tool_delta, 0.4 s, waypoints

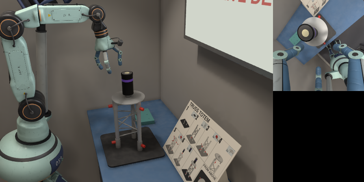R -140 393 1196, 16 99 4, -84 16 -52, 90, tips 0 -53 147, 46 26 147, -46 26 146. Base. Camera 858, -2 40 92, 100 4 0

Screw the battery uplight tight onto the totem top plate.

R493527490514506499501t500499500i500500500m500501500 B500500500
